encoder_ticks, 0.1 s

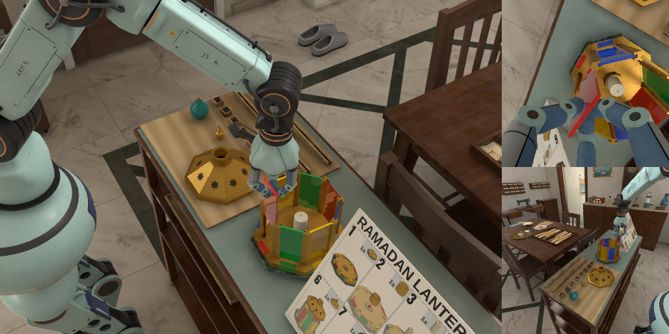R joints 39 28 93 3 57 -37, 406 -326 221, -2 0 -100, 100 -5 -2, 1, tips 0 -10 147, 6 5 146, -6 5 146. Torso joints 310. Base. Camera 29 -915 1052, 33 59 -74, 87 -50 -1
2487,2362,3104,2084,2694,1623,1,0,-10,147,6,5,146,-6,5,146,310,0,0,2048

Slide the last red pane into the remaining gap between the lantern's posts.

2485,2392,3127,2086,2640,1622,0,0,6,137,-5,-4,138,6,-7,136,310,0,0,2048
